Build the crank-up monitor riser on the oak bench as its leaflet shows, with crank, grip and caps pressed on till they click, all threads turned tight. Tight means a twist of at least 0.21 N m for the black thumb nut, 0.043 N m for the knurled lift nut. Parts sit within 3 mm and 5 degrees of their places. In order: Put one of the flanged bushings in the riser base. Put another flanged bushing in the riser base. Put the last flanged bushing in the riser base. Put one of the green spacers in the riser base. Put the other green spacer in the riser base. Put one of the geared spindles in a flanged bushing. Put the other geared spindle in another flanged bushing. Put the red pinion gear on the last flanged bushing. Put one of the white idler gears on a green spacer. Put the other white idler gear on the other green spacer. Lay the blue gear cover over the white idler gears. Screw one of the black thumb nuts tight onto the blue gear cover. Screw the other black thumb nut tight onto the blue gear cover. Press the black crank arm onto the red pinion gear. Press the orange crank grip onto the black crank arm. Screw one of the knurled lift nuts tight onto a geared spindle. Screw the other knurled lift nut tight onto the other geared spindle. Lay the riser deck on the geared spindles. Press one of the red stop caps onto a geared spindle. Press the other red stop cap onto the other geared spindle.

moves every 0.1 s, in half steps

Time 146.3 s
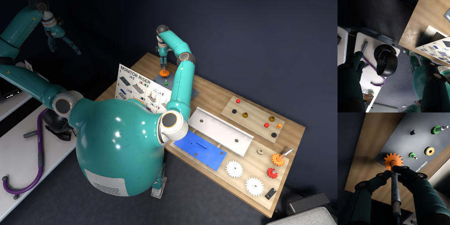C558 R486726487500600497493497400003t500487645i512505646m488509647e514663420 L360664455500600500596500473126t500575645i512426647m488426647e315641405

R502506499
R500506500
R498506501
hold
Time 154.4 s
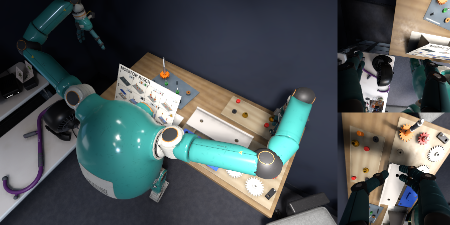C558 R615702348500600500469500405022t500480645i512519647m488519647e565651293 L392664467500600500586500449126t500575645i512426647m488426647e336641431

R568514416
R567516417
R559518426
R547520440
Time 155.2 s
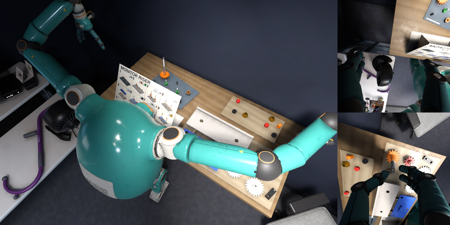C558 R632709327499600500469500405022t500480645i512519647m488519647e566652292 L392664467500600500586500449126t500575645i512426647m488426647e336641431

hold
hold
hold
R500526503
R500554506
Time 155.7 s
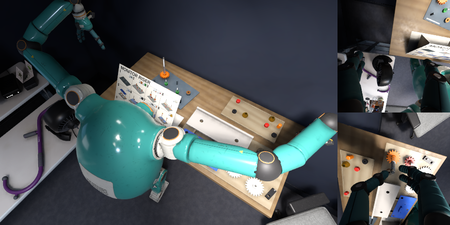C558 R632711327500600500469500405022t500480645i512519647m488519647e566652292 L392664467500600500586500449126t500575645i512426647m488426647e336641431

R500572503
R501572501
R500560500
R499546501
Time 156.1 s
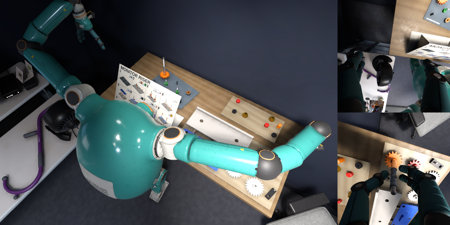C558 R632726327500600499470499405022t500480645i512519647m488519647e567654293 L392664467500600500586500449126t500575645i512426647m488426647e336641431

R500530500
R500518500
R500508500
hold
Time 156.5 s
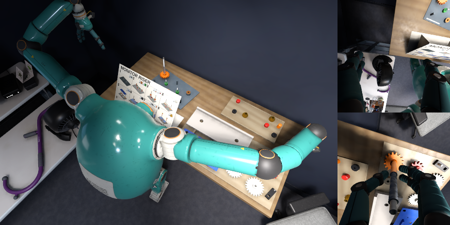C558 R632730328500600500470500405022t500480645i512519647m488519647e567655294 L392664467500600500586500449126t500575645i512426647m488426647e336641431

hold
Rt500504500i500496500m500496500
Ri500495500m500495500
Rt500505500i500495500m500495500
Rt500505500i500495500m500495500
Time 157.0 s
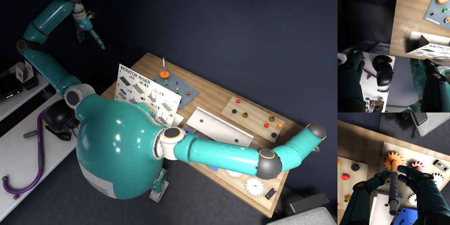C558 R632730328500600500470500405014t500484645i512515647m488515647e567655294 L392664467500600500586500449126t500575645i512426647m488426647e336641431

Rt500500501i500495500m500495500
Rt500499500i500495500m500495500
Ri500494500m500495500
Ri500494500m500495500
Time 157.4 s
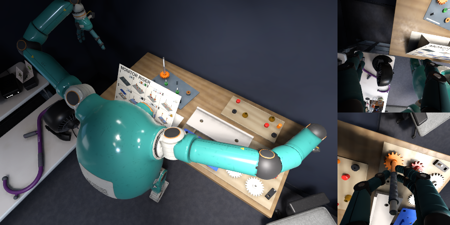C558 R632730328500600500470500405010t500484646i512511647m488511647e567655294 L392664467500600500586500449126t500575645i512426647m488426647e336641431

Ri500499500m500495500
Rt500504499i500497498m500498499
Rt500511496i500493496m500495497
Rt500513495i500490496m500493496
R500500500
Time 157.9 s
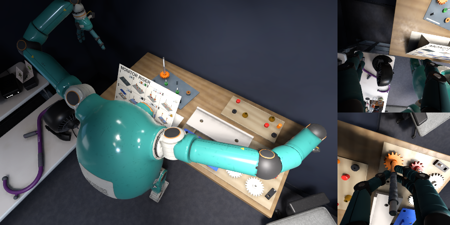C558 R632730328500600500470499405005t500486645i512509647m488506646e567655294 L392664467500600500586500449126t500575645i512426647m488426647e336641431

Ri500490496
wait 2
R500486500
R499472501
R492454509501498499500
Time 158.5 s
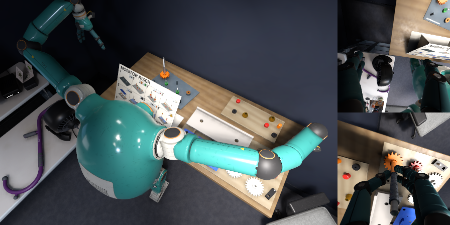C558 R632728328500600499470499405005t500486645i512509647m488506646e567654293 L392664467500600500586500449126t500575645i512426647m488426647e336641431

R479444521501494499500
R455448543500488500500t500512495i500489495m500493497
R436460563499482501500t500514494i500487494m500491496
R424474572499480501500t500515493i500486494m500490496
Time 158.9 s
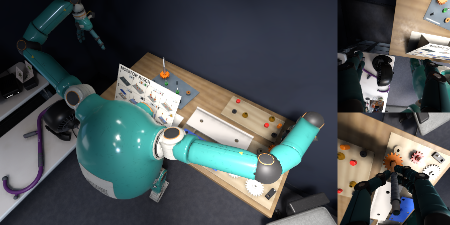C558 R623718336500600500478500403004t500486645i512509647m488506646e564652290 L392664467500600500586500449126t500575645i512426647m488426647e336641431

R423482573501480501500
R423486573501478501500
R423490576501478501500i500485493m500492496
R422492577501478501500
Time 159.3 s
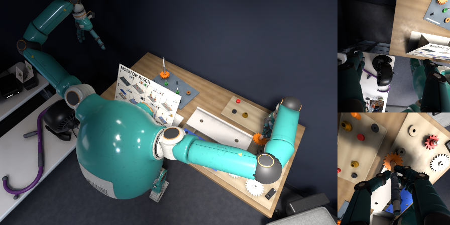C558 R606715352501600500493500400003t500486645i512509647m488505646e564651290 L392664467500600500586500449126t500575645i512426647m488426647e336641431

R422494574500480503500
R422496574499480501500
R423496576500480500500
R424496574501480501500e516500546
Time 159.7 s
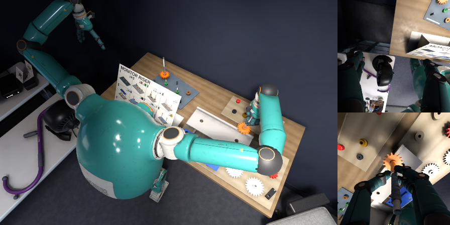C558 R590714369501600500509500400003t500486645i512509647m488505645e568652297 L392664467500600500586500449126t500575645i512426647m488426647e336641431

R423498573500478503500e516498552
R422498574501478501500e516500561
R422504574500480500500e516506566
R423500576501480501500e514502572
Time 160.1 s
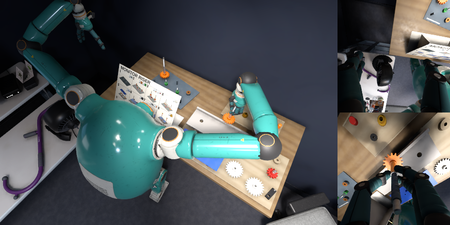C558 R573714385501600500524500403003t500486645i512509647m488505645e571652310 L392664467500600500586500449126t500575645i512426647m488426647e336641431

R424502574500478503500
R422500574501478501500
R422504574500480500500
R424504574500480500500
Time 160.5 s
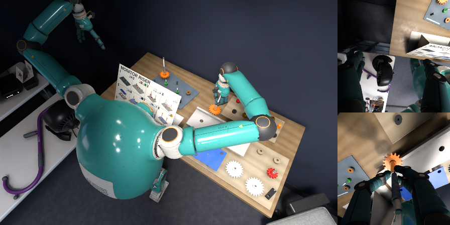C558 R557714401500600500539500408003t500486645i512509647m488505645e573653328 L392664467500600500586500449126t500575645i512426647m488426647e336641431

R424504574501478501500e488502592
R422506574501478501500m500493497e483500592
R423506573500480500500
R422510574500480500500
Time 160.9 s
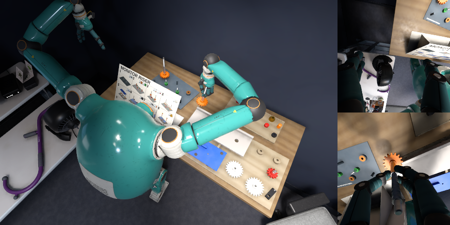C558 R540716417500600499553499415003t500487645i512509647m488505645e569654349 L392664467500600500586500449126t500575645i512426647m488426647e336641431

R424508574501480501500
R426512573501480501500
R429512570503480500500
R441514557503484500500
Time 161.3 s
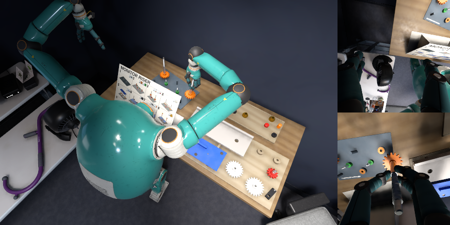C558 R524719433500600500566500425003t500487645i512509647m488505646e561657368 L392664467500600500586500449126t500575645i512426647m488426647e336641431

R455514543500488500500
R473514524500492500500
R486510511
R496504504
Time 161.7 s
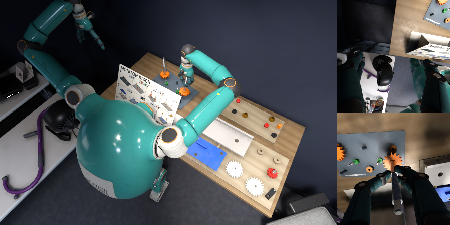C558 R517722440500600499570499429003t500487645i512509647m488505646e556659375 L392664467500600500586500449126t500575645i512426647m488426647e336641431

R499500501
hold
hold
Ri500484492
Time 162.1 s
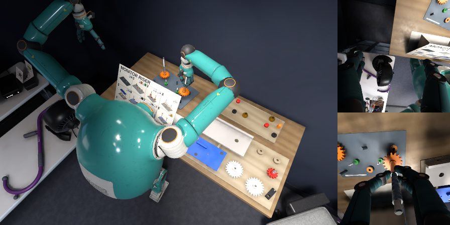C558 R517722440500600500570500429003t500487645i512509647m488505646e556660376 L392664467500600500586500449126t500575645i512426647m488426647e336641431

hold
hold
R510502515496502493500
R520506531493504487500e471494530
